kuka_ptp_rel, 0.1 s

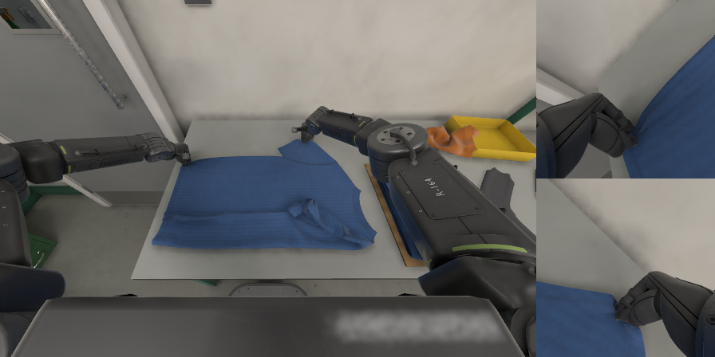R joints 81 13 -116 39 81 -34 41, 726 -159 156, 0 0 -100, 100 0 0, 0, tips 12 31 105, 18 41 105, 3 39 105, -11 38 103, -23 40 92. L joints 91 52 -124 85 55 -30 61, 600 324 154, 0 0 -100, -100 0 0, 0, tips 12 -25 104, 18 -38 104, 3 -38 105, -11 -38 103, -24 -40 92. Torso joints 683. Base. Head 0 54. Camera 125 1 705, 58 0 -81, 0 -100 0

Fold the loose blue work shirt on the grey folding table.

R: GRIP(0.2)
L: GRIP(0.0)
